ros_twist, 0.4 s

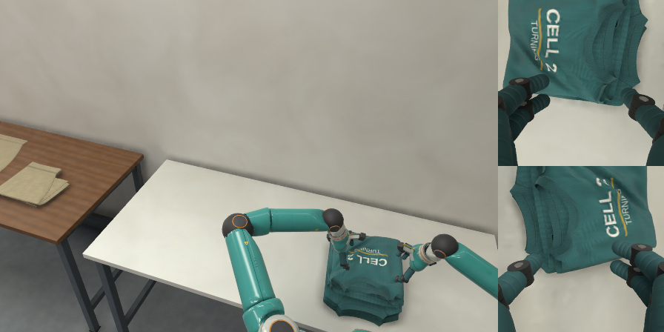R 505 -91 252, 34 32 -89, 94 -10 33, 72, tips 0 -50 146, 12 40 147, -12 39 147. L 507 87 248, 32 -32 -89, -95 -10 -30, 74, tips 0 51 146, 12 -41 147, -12 -41 147. Base. Camera -492 159 1319, 77 23 -60, 30 -95 2

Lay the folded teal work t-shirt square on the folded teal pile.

right_twist: {linear: {x: -0.014, y: -0.015, z: -0.058}, angular: {x: -0.13, y: -0.10, z: -0.02}}
right_gripper: {position: 0.045}
right_thumb: {thumb_x: 0.000, thumb_y: 0.029, thumb_z: 0.000}
right_index: {index_x: 0.000, index_y: -0.018, index_z: 0.000}
right_middle: {middle_x: 0.000, middle_y: -0.021, middle_z: 0.000}
left_twist: {linear: {x: -0.016, y: 0.008, z: -0.059}, angular: {x: 0.13, y: -0.09, z: 0.04}}
left_gripper: {position: 0.045}
left_thumb: {thumb_x: 0.000, thumb_y: -0.028, thumb_z: 0.000}
left_index: {index_x: 0.000, index_y: 0.024, index_z: 0.000}
left_middle: {middle_x: 0.000, middle_y: 0.034, middle_z: 0.000}
cmd_vel: {linear: {x: 0.000, y: 0.000}, angular: {z: 0.000}}
